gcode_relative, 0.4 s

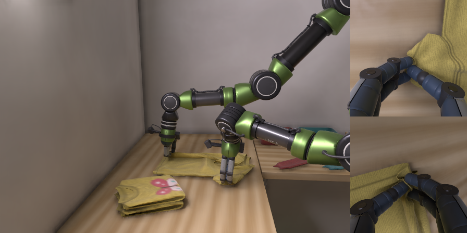R 697 -172 30, 16 -54 -83, -1 -84 54, 0, tips 0 -9 144, 12 3 147, -12 4 146. L 431 21 24, 10 0 -99, 0 -100 0, 0, tips 0 6 144, 12 -3 147, -12 -3 146. Base. Camera 283 991 467, 31 -92 -23, -95 -31 -3

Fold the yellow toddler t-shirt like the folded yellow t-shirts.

T1 G91 G1 X-0.3 Y0.6 Z-0.4
T1 M100 (thumb) 0.0 -13.4 9.5
T1 M100 (index) 0.0 14.0 7.2
T1 M100 (middle) 0.0 13.7 6.8
